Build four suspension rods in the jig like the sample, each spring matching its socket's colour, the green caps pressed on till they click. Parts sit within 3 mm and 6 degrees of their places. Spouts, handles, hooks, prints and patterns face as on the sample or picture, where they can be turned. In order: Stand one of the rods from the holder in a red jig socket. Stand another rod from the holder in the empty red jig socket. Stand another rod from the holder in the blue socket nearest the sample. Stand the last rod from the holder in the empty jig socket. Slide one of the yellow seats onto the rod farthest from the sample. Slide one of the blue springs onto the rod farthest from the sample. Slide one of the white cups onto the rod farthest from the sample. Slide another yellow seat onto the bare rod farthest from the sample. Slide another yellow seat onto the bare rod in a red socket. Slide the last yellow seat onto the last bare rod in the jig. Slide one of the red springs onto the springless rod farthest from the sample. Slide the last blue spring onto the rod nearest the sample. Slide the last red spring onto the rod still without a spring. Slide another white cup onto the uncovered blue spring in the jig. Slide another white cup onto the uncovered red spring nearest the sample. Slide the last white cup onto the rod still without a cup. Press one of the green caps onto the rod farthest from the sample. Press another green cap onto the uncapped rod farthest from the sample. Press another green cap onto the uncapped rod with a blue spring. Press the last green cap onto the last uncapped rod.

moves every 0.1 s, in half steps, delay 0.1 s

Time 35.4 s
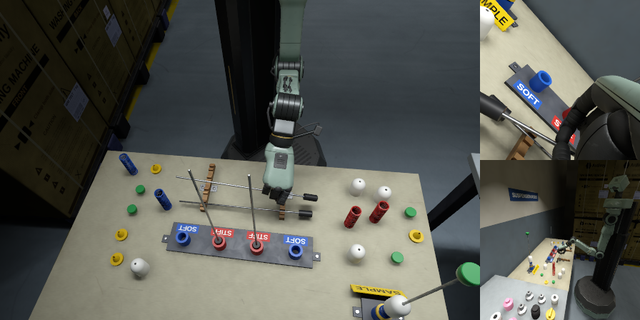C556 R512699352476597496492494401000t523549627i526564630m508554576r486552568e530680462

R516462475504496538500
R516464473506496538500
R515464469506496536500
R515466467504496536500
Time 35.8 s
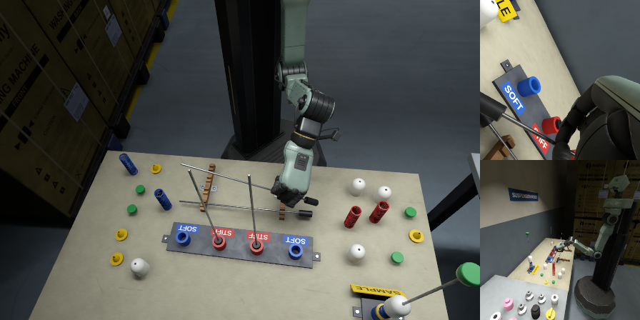C556 R515690346449586498496496400000t523549627i526564630m508554576r486552568e532679452

R514470463502496536500
R514474459502496536500
R513476455502494536500
R511478456502494538500
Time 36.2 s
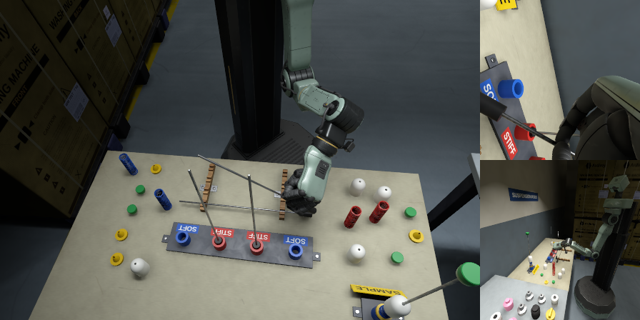C556 R517682338427568498500497400000t523549627i526564630m508554576r486552568e537676444

R511482454502494536500
R511484454500492536500
R511486454498492537500
R511488454500492536500
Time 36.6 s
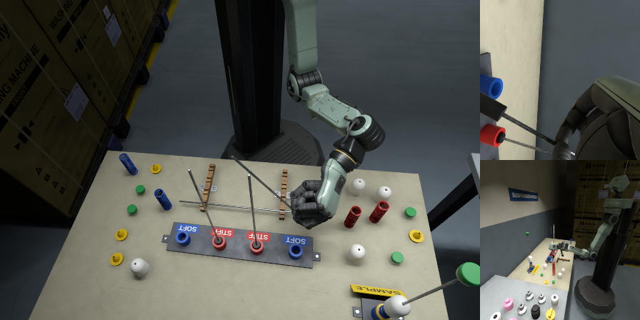C556 R518677327411544495505499400000t523549627i526564630m508554576r486552568e541674437

R509492454499490535500
R509498456497490535500
R506504463497492531500
R506512473497494521500
